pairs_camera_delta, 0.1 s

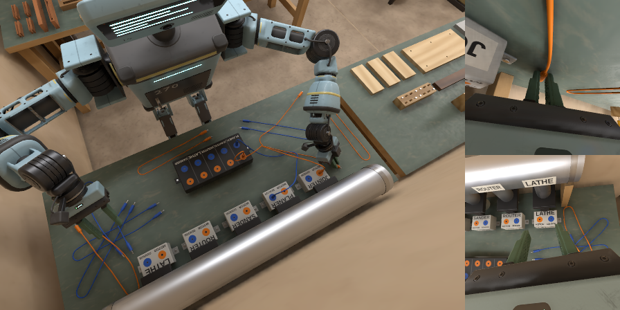R -333 193 613, 35 77 53, -81 54 -24, 46. L 444 39 989, 57 60 56, 51 -80 33, 11. Base. Camera 935, 2 -39 -92

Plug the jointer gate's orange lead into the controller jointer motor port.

R: position x=+0 y=+0 z=+0 | L: position x=+1 y=-1 z=+1 rotation rx=+0.1 ry=+0.0 rz=+0.0 grip=-11 | base forward=+0 left=+0 turn_left=+0.0
